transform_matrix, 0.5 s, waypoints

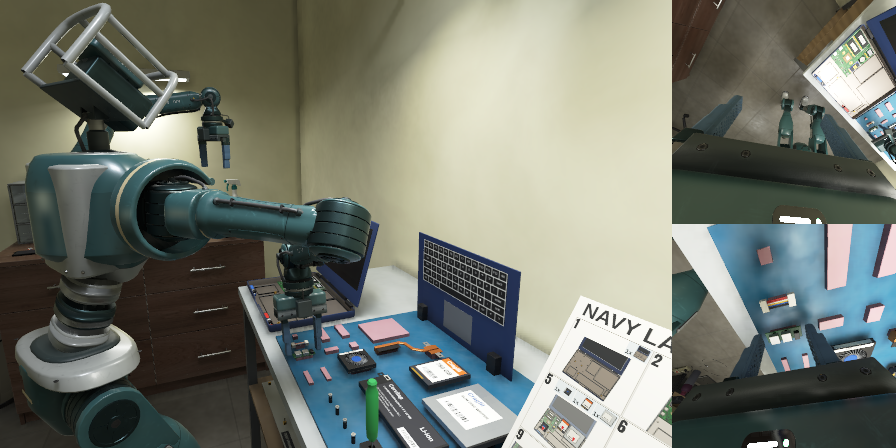R 274 -319 32, -8 -15 -99, 86 -52 1, 58. L 472 250 406, 0 0 -100, 0 -100 0, 110. Base. Camera -309 -879 490, 76 61 -21, 62 -78 -1
right matrix: 0.511 0.856 -0.082 0.274 0.843 -0.517 -0.150 -0.319 -0.171 0.007 -0.985 0.032; gripper: 0.058
left matrix: 1.000 0.001 0.000 0.472 0.001 -1.000 0.000 0.250 0.000 0.000 -1.000 0.406; gripper: 0.110
base: 0.000 0.000 0.000

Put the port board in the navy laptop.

right gripper: 0.026
